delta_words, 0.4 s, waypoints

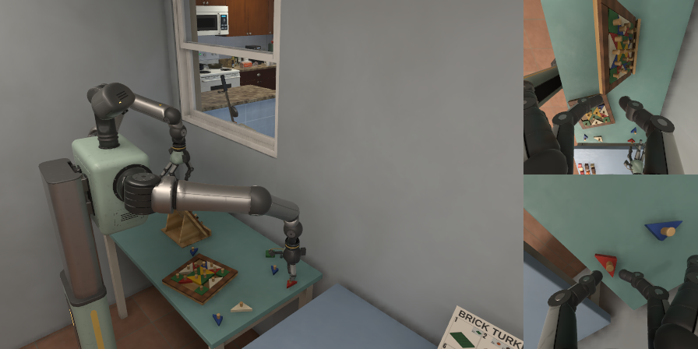R 131 1034 1293, 0 100 7, -12 -7 99, 23, tips 0 -21 145, 23 102 129, 0 20 146, -23 102 129. L -372 747 1627, 0 100 -1, 80 0 60, 23, tips 0 22 145, 23 -103 129, 0 -19 146, -23 -101 131. Base. Camera 1091, 0 41 91, 100 -1 0

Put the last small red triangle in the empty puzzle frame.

R down 25 away 2 open 1t500500500i500500500m500500500r500500500 L right 0 open 1t500500500i500500499m500500500r500498499 B500500500
